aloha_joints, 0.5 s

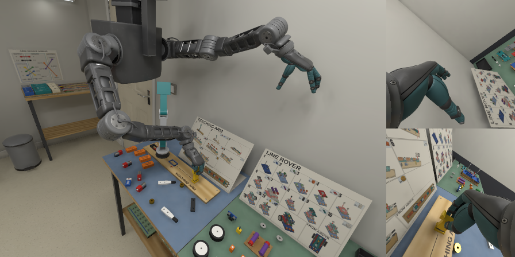R joints 40 23 -88 88 3 -73 103, 476 -45 942, 3 6 -100, 95 -31 1, 10, tips 15 32 124, 23 58 126, 5 58 125, -10 43 56. L joints 95 -7 -63 27 34 -73 27, 790 54 1452, 14 25 -96, -99 2 -14, 96, tips 15 12 123, 21 -106 124, 4 -106 125, -13 -107 122. Torso joints 623. Base. Camera 771 -719 1591, -40 78 -47, 86 50 10
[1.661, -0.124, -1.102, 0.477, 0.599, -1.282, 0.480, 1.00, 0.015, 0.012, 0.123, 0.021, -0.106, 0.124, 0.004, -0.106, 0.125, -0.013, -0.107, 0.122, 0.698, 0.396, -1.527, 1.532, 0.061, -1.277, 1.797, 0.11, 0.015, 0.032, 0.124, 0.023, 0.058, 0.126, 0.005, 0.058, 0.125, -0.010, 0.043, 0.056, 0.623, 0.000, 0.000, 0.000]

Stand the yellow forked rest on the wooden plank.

[1.661, -0.124, -1.102, 0.478, 0.598, -1.283, 0.480, 1.00, 0.015, 0.012, 0.123, 0.021, -0.106, 0.124, 0.004, -0.106, 0.125, -0.013, -0.107, 0.122, 0.685, 0.386, -1.537, 1.485, 0.052, -1.224, 1.780, 0.00, 0.018, 0.056, 0.115, 0.021, 0.043, 0.120, 0.005, 0.049, 0.121, -0.010, 0.043, 0.056, 0.623, 0.000, 0.000, 0.000]
